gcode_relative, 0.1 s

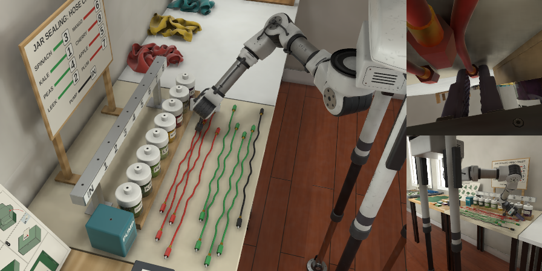R 713 -283 816, 18 -80 -57, 98 22 1, 13. Base. Camera 381 1006 1896, 19 -70 -69, -97 -26 0

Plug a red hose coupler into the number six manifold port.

G91 G1 X-1.0 Y0.3 Z3.0 A0.2 B0.1 C-0.3 S0.0
